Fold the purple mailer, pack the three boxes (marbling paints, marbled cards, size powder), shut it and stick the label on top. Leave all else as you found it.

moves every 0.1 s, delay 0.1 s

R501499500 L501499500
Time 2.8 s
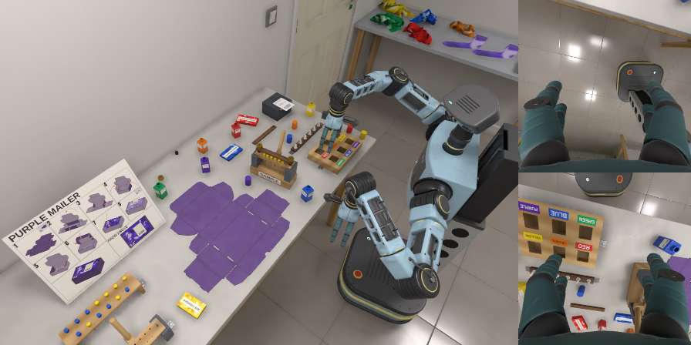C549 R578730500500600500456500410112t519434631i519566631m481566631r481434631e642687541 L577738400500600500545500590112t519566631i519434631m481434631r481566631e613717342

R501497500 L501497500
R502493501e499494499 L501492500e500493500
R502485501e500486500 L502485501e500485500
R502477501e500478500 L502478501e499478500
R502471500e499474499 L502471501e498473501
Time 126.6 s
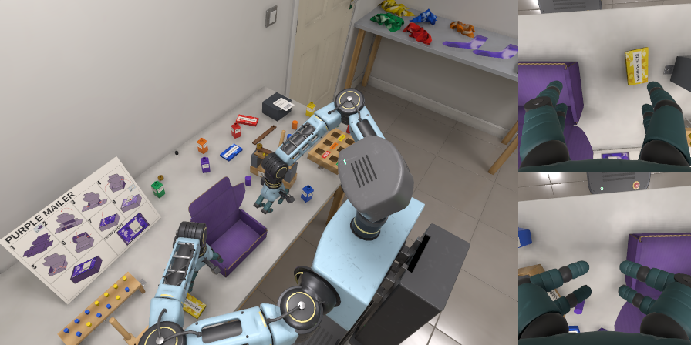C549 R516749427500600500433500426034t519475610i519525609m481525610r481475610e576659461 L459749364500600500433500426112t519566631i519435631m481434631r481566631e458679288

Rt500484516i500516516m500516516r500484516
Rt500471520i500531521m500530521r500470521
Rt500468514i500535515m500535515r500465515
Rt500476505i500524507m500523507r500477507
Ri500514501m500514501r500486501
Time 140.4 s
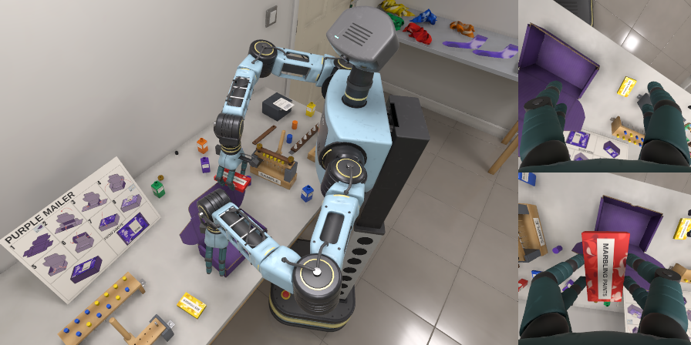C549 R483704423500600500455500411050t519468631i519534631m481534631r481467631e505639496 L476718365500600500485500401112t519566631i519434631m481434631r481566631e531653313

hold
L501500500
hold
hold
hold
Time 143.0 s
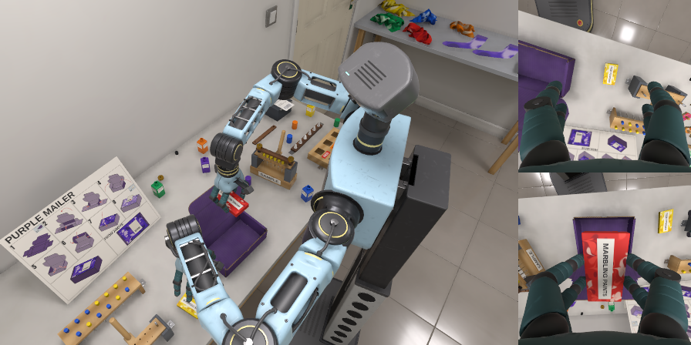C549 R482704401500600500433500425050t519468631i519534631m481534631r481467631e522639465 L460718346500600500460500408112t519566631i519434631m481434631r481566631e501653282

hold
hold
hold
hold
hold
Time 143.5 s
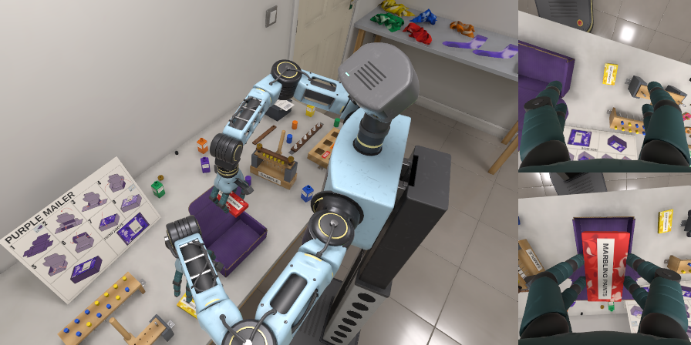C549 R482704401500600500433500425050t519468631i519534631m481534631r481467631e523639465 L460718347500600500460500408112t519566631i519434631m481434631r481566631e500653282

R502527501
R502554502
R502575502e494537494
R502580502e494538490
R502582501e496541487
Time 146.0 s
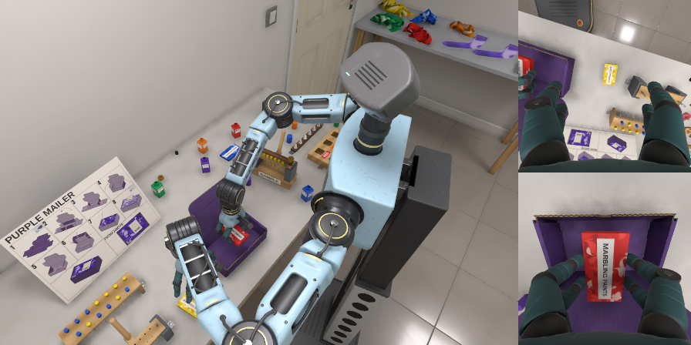C549 R482756402500600500433500425050t519468631i519534631m481534631r481467631e521668457 L460718347500600500460500408112t519566631i519434631m481434631r481566631e500653282

R501547501
R502537501t500506499i500489498m500490499r500509499
R502523501t500502500i500496500m500497500r500503500
R502511500t500499500i500501500m500501500r500499500
Rt500497500i500503500m500503500r500497500
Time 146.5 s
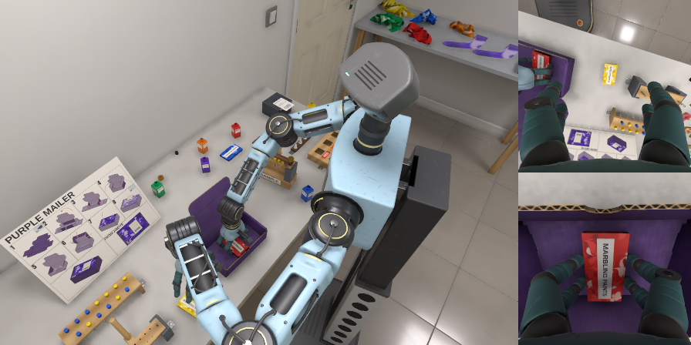C549 R482774402500600500433500425052t519467631i519535631m481534631r481466631e524678452 L460718347500600500460500408112t519566631i519434631m481434631r481566631e500653282

Rt500495500i500505500m500505500r500495500
Rt500491500i500509500m500509500r500492500
R501500501t500493500i500506500m500506500r500492500
Ri500503500r500493500
Rt500499500r500495500
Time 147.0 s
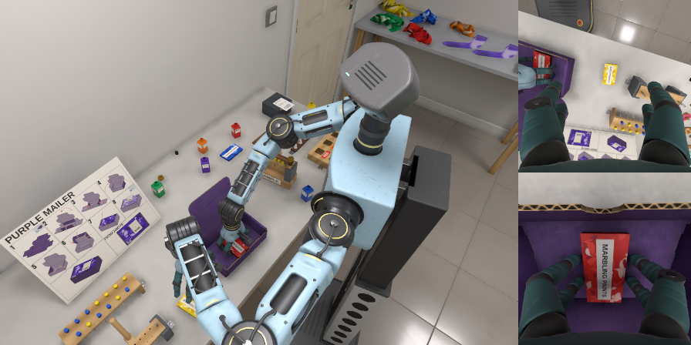C549 R482774401500600500434500425067t519459631i519542631m481542631r481460631e524678451 L460718347500600500460500408112t519566631i519434631m481434631r481566631e500653282

hold
hold
R501471501
R502442503500498500500t500496500i500504500m500504500r500495499
R503423511500494500500r500497500
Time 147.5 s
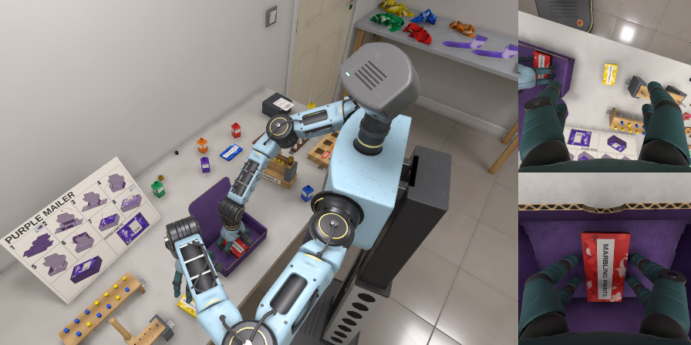C549 R482770402500600500433500425069t519458631i519543631m481542631r481455631e523674455 L460718346500600500460500408112t519566631i519434631m481434631r481566631e500653282

R505420521500489500500r500499500
R507423533500483499500
R509426543500477499500
R510429550501473499500e518456551 Le499501501
R511431554501472499500e525458550
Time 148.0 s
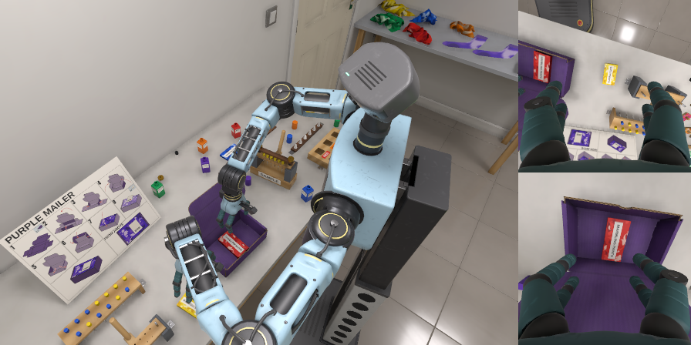C549 R484737413499600499451499413076t519454631i519546631m481546631r481453631e525654476 L460718347500600500460500408112t519566631i519434631m481434631r481566631e500653282

R511433556501471499500e530462547
R512438558500471499500e535469545
R512450563500471499500e540477544
R514464570501471499500e543488542
R515480578501471499500e548496541
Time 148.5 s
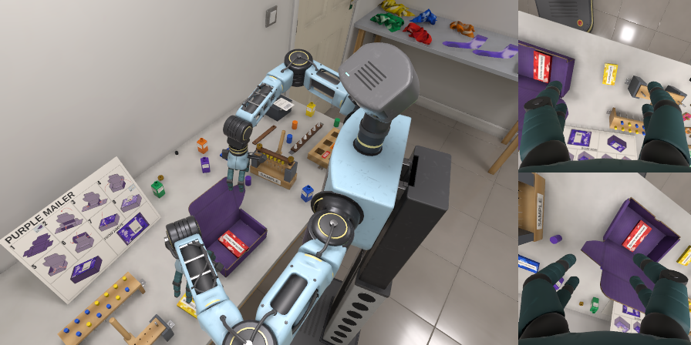C549 R488712438499600499492499400076t519454631i519546631m481546631r481453631e541642496 L460718347500600500460500408112t519566631i519434631m481434631r481566631e501653282

R516491583501471499500e551502538
R516498586501471499500e552504533
R517503586501471499500
R516511585501471499500
R516519582501471500500
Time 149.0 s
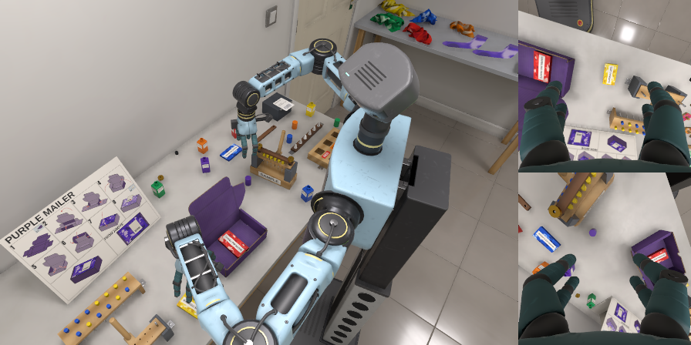C549 R494709473500600499534499406076t519454631i519546631m481546631r481453631e563644510 L460718347500600500460500408112t519566631i519434631m481434631r481566631e501653282

R515529580501471500500
R515536578501471500500e526513508
R515541577501471500500
R515541572501473500500
R512529551501481500500
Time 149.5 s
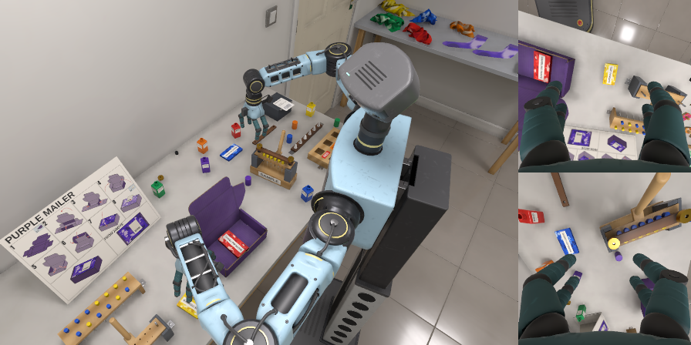C549 R500722506500600499570499428076t519454631i519546631m481546631r481453631e575650514 L460718347500600500460500408112t519566631i519434631m481434631r481566631e501653282

R507515527
hold
R501501502
R501500500
hold
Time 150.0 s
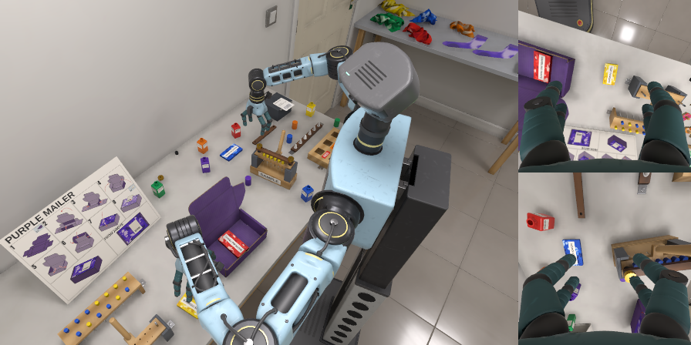C549 R502728516500600499578499438076t519454631i519546631m481546631r481453631e576652514 L460718347500600500460500408112t519566631i519434631m481434631r481566631e501653282

B503500500
B512502500
B525504500
B536505500
B543506500
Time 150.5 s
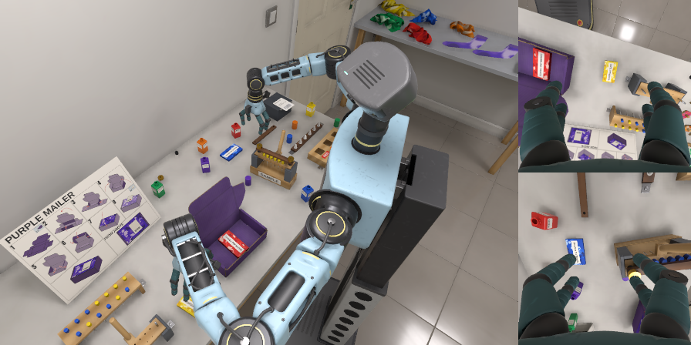C549 R498727517500600500578500438076t519454631i519546631m481546631r481453631e570652515 L457718348499600500460500408112t519566631i519434631m481434631r481566631e495653284

B546506500
B544506500
B536505500
B525504500
B512502500
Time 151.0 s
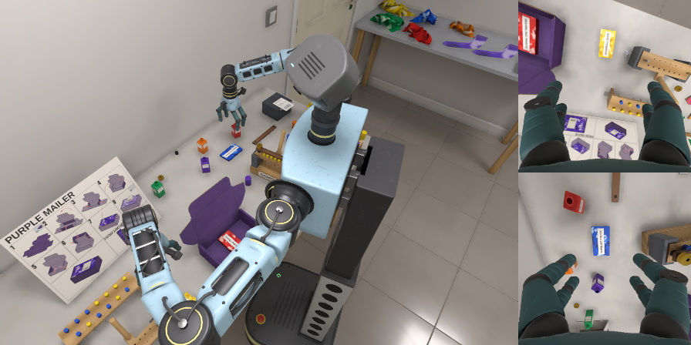C549 R472729525501600500578499438076t519454631i519546631m481546631r481453631e547652522 L431719355500600500460500408112t519566631i519434631m481434631r481566631e472653290

hold
hold
hold
hold
hold
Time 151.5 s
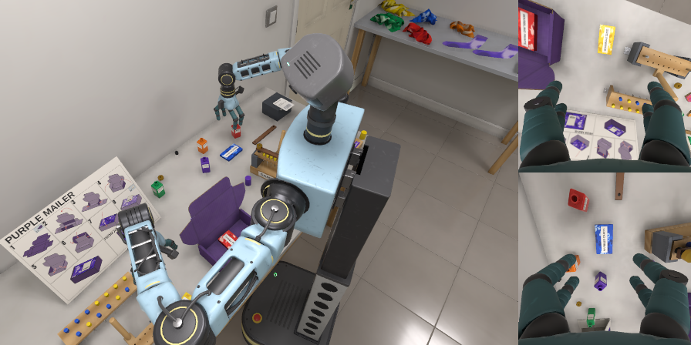C549 R473728524500600500578500438076t519454631i519546631m481546631r481453631e546652522 L431718355499600500460500408112t519566631i519434631m481434631r481566631e471653290

hold
hold
hold
hold
hold
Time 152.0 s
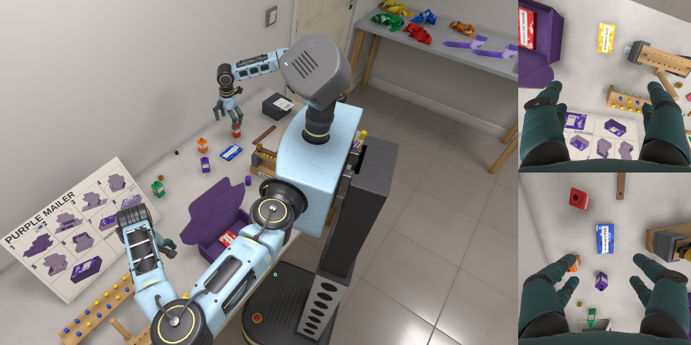C549 R472728525500600500578500438076t519454631i519546631m481546631r481453631e546652523 L430718355500600500460500408112t519566631i519434631m481434631r481566631e471653290

hold
R501527500r500501500
R502553499
R504574499
R504578499e479529492
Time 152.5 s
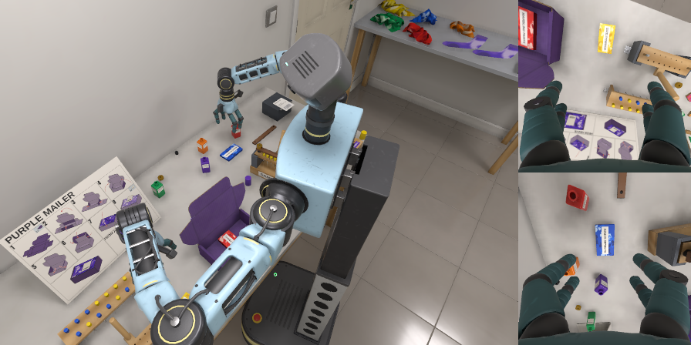C549 R472739524501600499578499437076t519454631i519546631m481546631r481454631e542657522 L430718355500600500460500408112t519566631i519434631m481434631r481566631e471653290

R504576500501499501500e477529490
R503570499e477529488
R503560499
R502549499t500507500i500494500m500494500r500506500
R502531500t500513500i500488500m500488500r500512500
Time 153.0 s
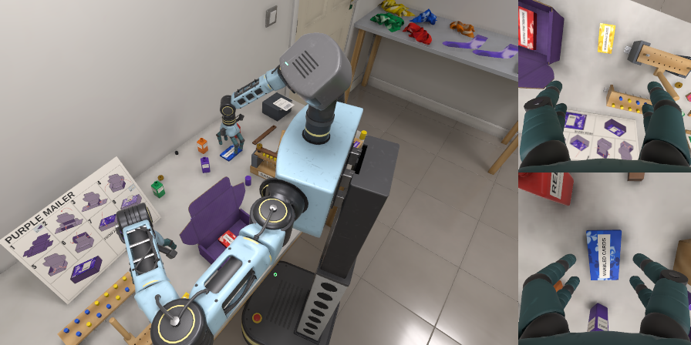C549 R473769524501600500578499438076t519454631i519546631m481546631r481454631e533669517 L430718355500600500460500408112t519566631i519434631m481434631r481566631e471653290

R502516500t500513500i500488500m500488500r500512500
Rt500512500i500488500m500488500r500512500
Rt500509500i500488500m500488500r500512500
Rt500502500i500497500m500497500r500502500
Rt500505499i500492499m500492499r500507499
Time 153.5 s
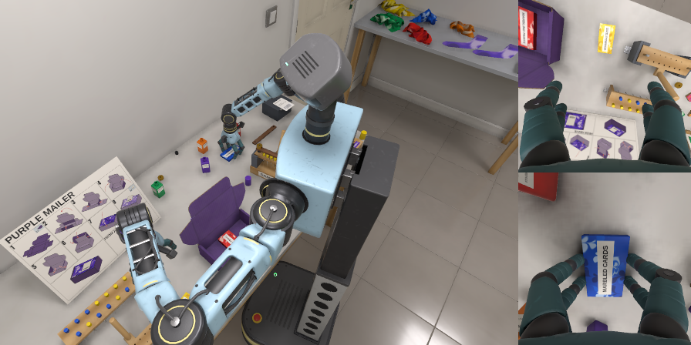C549 R473775524500600500579500438054t519466631i519536631m481535632r481465631e532671516 L430718355500600500460500408112t519566631i519434631m481434631r481566631e471653290

Rt500509498i500486497m500487497r500513497
Rm500486497r500514497
Ri500486498
Rr500513498
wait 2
R500472500 L500503505500499500500t500488500i500512500m500512500r500488500
R500445499 L499506510500498500500
R498427494500502500500e521463515 L498508514500497500500t500490499i500511499m500511499r500490499
R496427486500506500500e516466511 L497509514500496500500t500490499i500510499m500510499r500491499
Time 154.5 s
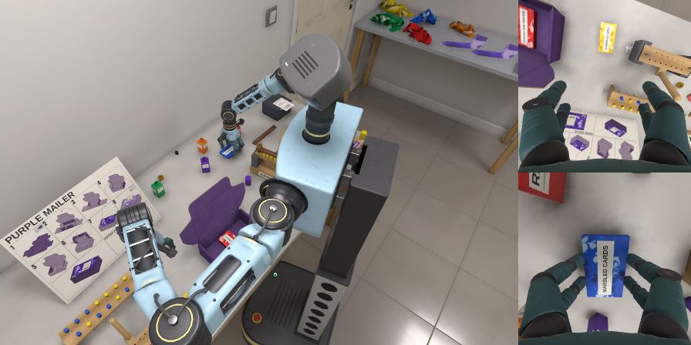C549 R473764524500600500578501438053t519467631i519536631m481535631r481466631e537664520 L430720357500600500461500408095t519556632i519444632m481444632r481556632e468653292

R490435472499512499500 L497509514500496500500t500489500i500511500m500511500r500490500
R483445458499519499500 L496509514500496500500t500489500i500511500m500511500r500488500
R477454444499525499500 L496509515500496501500t500497500i500505500m500505500r500495500
R474460436500529500500 L497509515t500496500i500508500m500508500r500493500
R472463431500530500500e466486488 L497509515501497501500t500499500i500502500m500501500r500499500
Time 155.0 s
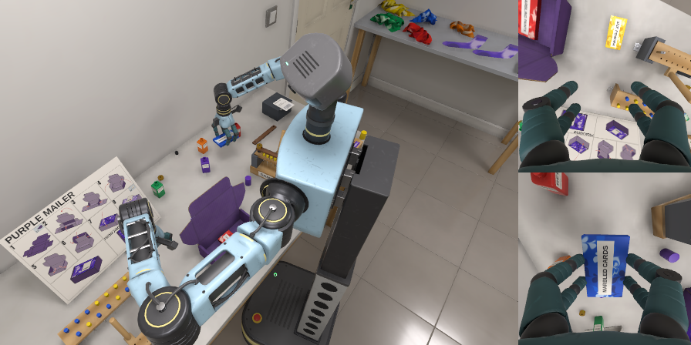C549 R466739509500600500561500421053t519467631i519536631m481535631r481466631e536655520 L428724364500600499467500406071t519543631i519457631m481456631r481544631e462654297

R472464431500531500500e461487484 L497509514501497500500t500495500i500507500m500506500r500494500
R472464430499531500500e457487479 L497509514501496500500t500500499i500501500m500501500r500500499
R473465431499531500500e458488476 L497509514500496500500t500499500i500499500m500499500r500499500
R473465431499531500500e458487472 L498509515500496500500t500501500m500498500
R473465431499531500500e456487466 L498509516500496500500
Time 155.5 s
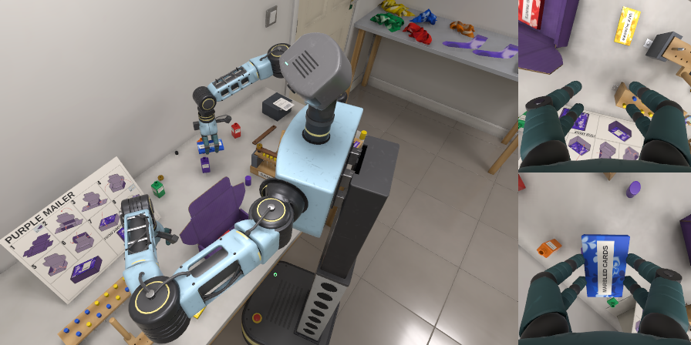C549 R453724480500600501520501402053t519467631i519536631m481535631r481466631e518649511 L426728370500600500472500404064t519541631i519460631m481460631r481541631e457655303

R473464431499531500500e458485462 L498509515
R473464431499531500500 L497509515500497500500
R473465432500531500500 L497509515500497500500
R475467435500530501500 L498508514500496501500
R483476455499521501500 L499505510
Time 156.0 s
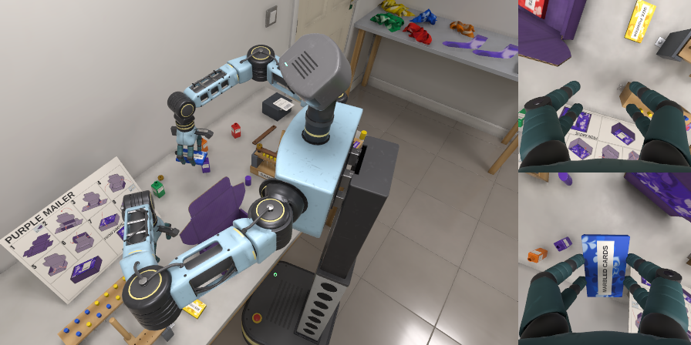C549 R441709451501600501474501403053t519467631i519536631m481535631r481466631e501644493 L425732377501600500476500403066t519541631i519459631m481459631r481541631e453657309

R492487477499511501500
hold
hold
hold
hold
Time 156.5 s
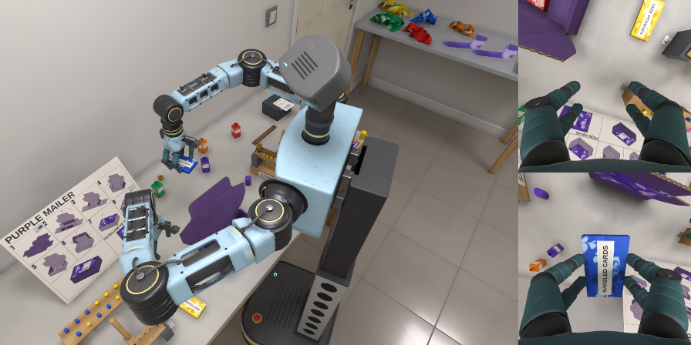C549 R437705442500600500460500408053t519467631i519536631m481535631r481466631e498643488 L424733378500600500478500402066t519541631i519459631m481459631r481541631e452657310

L501500500
hold
B495504497
B487511490
B478518483
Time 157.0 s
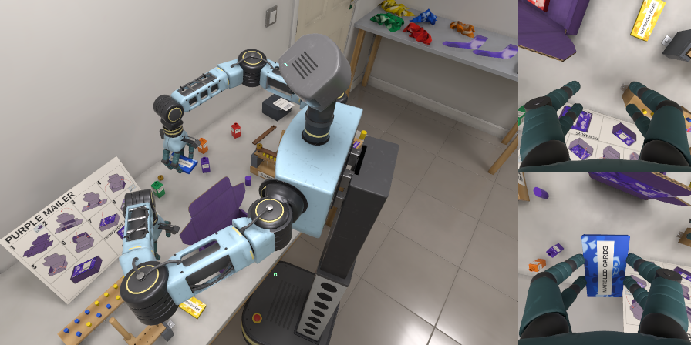C549 R438705442500600500460500408053t519467631i519536631m481535631r481466631e501643486 L424734378500600499478499403066t519541631i519459631m481459631r481541631e452657308

L504498496501500500500 B471525477
B463532472
R502499497 B457537467
B454541464
B452543462
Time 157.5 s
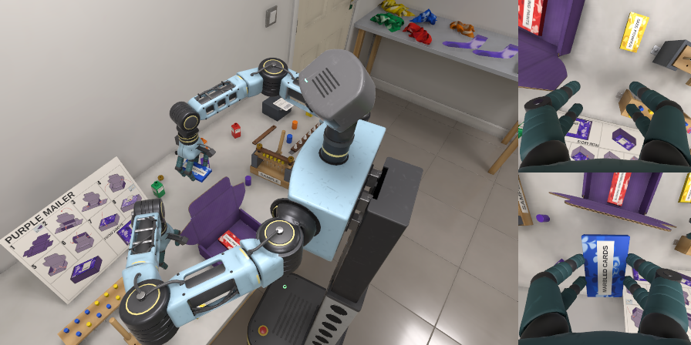C549 R454705430500600500451500413053t519467631i519536631m481535631r481466631e522643467 L434733368500600500468500405066t519541631i519459631m481459631r481541631e455657295

B451544461
B451543462
B453540464
B457537467
B463532471
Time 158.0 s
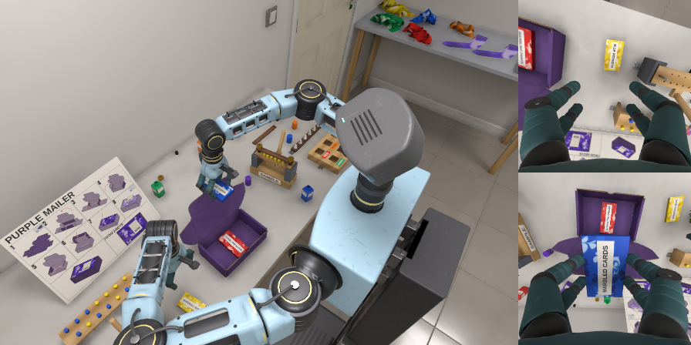C549 R473705410500600500439500421053t519467631i519536631m481535631r481466631e546643438 L445733352500600500455500411066t519541631i519459631m481459631r481541631e455657278

B470526476
B478519483
B486512489
hold
hold
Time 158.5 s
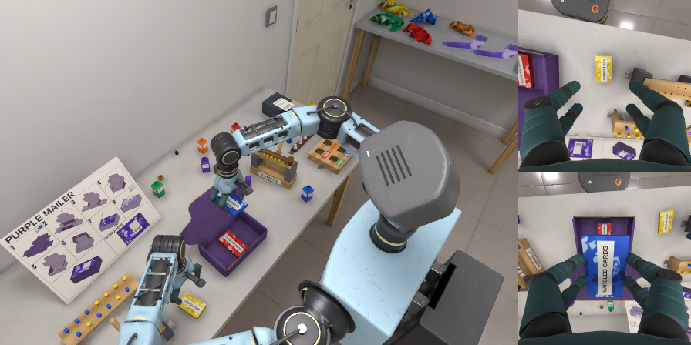C549 R482705401500600500434500425053t519467631i519536631m481535631r481466631e554643426 L450734344500600500449500414066t519541631i519459631m481459631r481541631e454657272

hold
L501499500
hold
hold
hold
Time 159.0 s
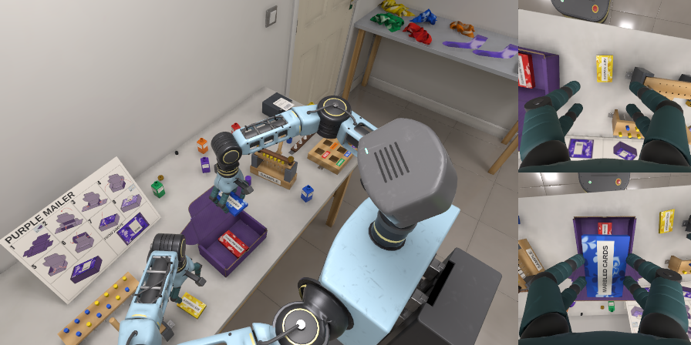C549 R482705401500600500434500425053t519467631i519536631m481535631r481466631e554643426 L449733345500600500449500414066t519541631i519459631m481459631r481541631e455657271

hold
hold
R502527501
R502554501
R502574501e492535497
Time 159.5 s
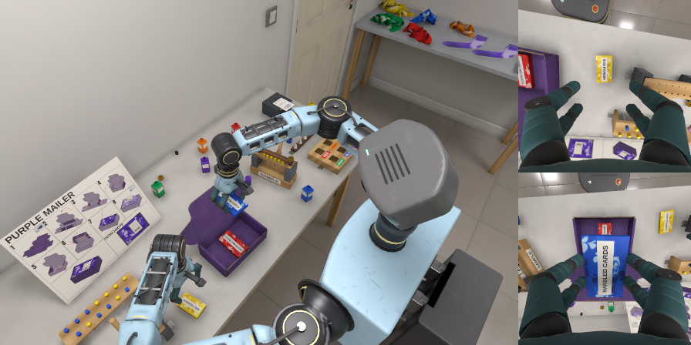C549 R482709401500600500434500425053t519467631i519536631m481535631r481466631e554647426 L450733345500600500449500414066t519541631i519459631m481459631r481541631e455657271

R501579502e494537494
R501581502e492540490
R502577501e494540488
R503554500
R503527500
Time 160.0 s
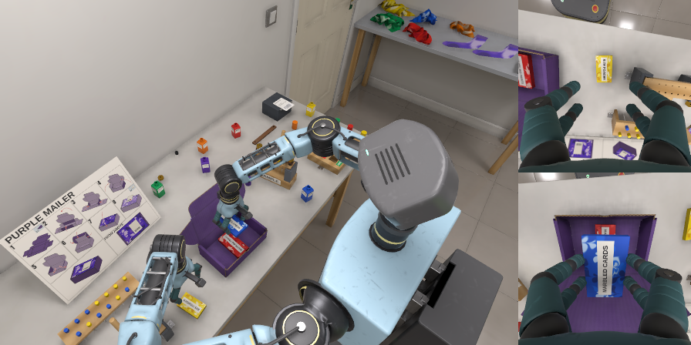C549 R482743402501600500434500425053t519467631i519536631m481535631r481466631e550663423 L449733345500600500449500414066t519541631i519459631m481459631r481541631e455657271

R502508500
hold
hold
hold
R501520500 L501523500i500499500r500501500
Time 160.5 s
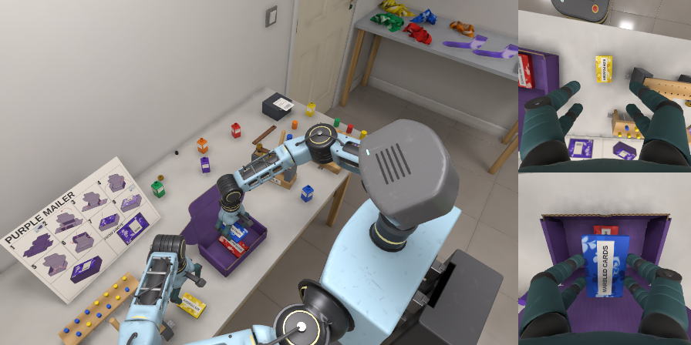C549 R482747402500600500434500425053t519467631i519536631m481535631r481466631e550664422 L450733345500600500449500414066t519541631i519459631m481459631r481541631e455657271

R501540499 L501547500
R501551499 L501566501
R501548499 L501570501
R501540500 L501566500
R502531500t500507499i500489499m500490499r500510499 L501559500e502523521
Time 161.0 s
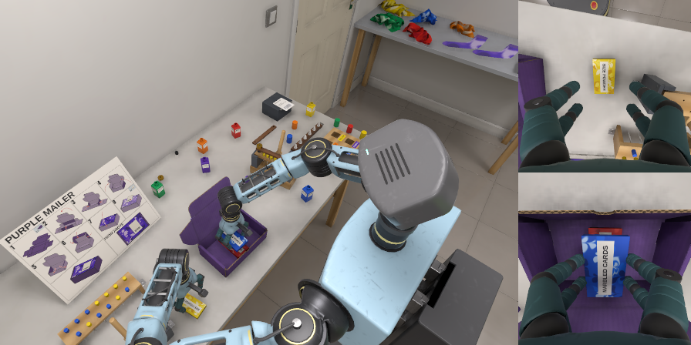C549 R481765402501600500434500425053t519467631i519536631m481535631r481466631e549675415 L449758345501600500449500414066t519541631i519459631m481459631r481541631e455667278

R502519500t500502500i500496500m500497500r500503500 L501550500
Rt500499500i500501500m500501500r500499500 L501542500t500494500i500506500m500506500r500494500
Rt500497500i500503500m500503500r500497500 L501527500t500488500i500512500m500512500r500488500
Rt500495500i500505500m500505500r500495500 Lt500488500i500512500m500512500
Rt500490500i500509500m500508500r500491500 Lt500488500i500512500m500512500r500488500
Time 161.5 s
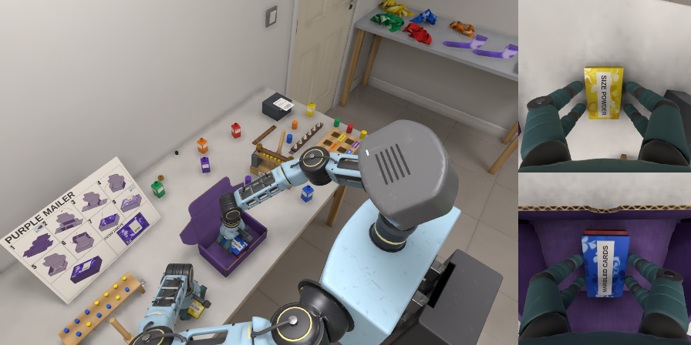C549 R482770402500600500434500425059t519463631i519539631m481538631r481463631e548678413 L449774345501600500449500414048t519531631i519467631m481468631r481533631e456674284

Rt500493500i500505500m500506500r500493500 Lt500497500i500505500r500488500
Rm500503500r500496500 Li500504499m500504499r500496499
Lt500494499i500510498m500510498r500492498
Lt500491497i500515496m500515496r500487496
Li500515497
hold
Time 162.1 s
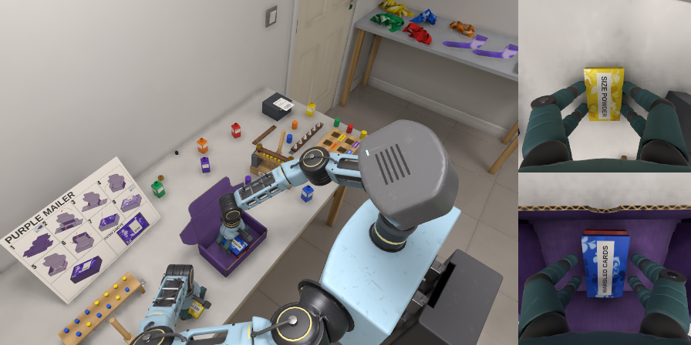C549 R482770402500600500434500425071t519457631i519544631m481543631r481457631e548678413 L449775345500600500449500414045t519530631i519469631m481470631r481530631e456674284

hold
hold
hold
L502499500
L502499501
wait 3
R503477500e501483511 L501473500
